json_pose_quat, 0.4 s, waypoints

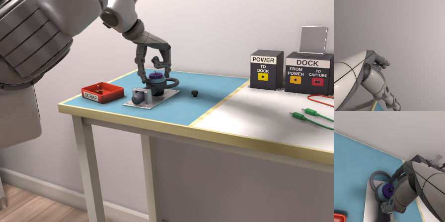R 543 80 864, 0 -1 -100, 99 -14 0, 39, tips 12 13 134, 16 88 135, 7 47 80, -11 44 71. L 386 531 1107, 84 -54 4, -54 -83 17, 104, tips 9 10 133, 25 -112 135, 6 -113 135, -11 -113 131. Base. Camera -121 -846 1185, 56 75 -36, 78 -62 -7
{"right": {"position": [0.543, 0.080, 0.864], "rotation": [0.002, 0.755, 0.656, -0.003], "gripper": 0.039, "thumb": [0.012, 0.013, 0.134], "index": [0.016, 0.088, 0.135], "middle": [0.007, 0.047, 0.080], "ring": [-0.011, 0.044, 0.071]}, "left": {"position": [0.386, 0.531, 1.107], "rotation": [0.262, 0.678, -0.137, 0.674], "gripper": 0.104, "thumb": [0.009, 0.010, 0.133], "index": [0.025, -0.112, 0.135], "middle": [0.006, -0.113, 0.135], "ring": [-0.011, -0.113, 0.131]}, "base": [0.000, 0.000, 0.000]}

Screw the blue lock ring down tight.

{"right": {"position": [0.543, 0.079, 0.864], "rotation": [-0.003, 0.444, 0.896, -0.002], "ring": [-0.011, 0.044, 0.070]}, "left": {"rotation": [0.262, 0.678, -0.136, 0.674]}}
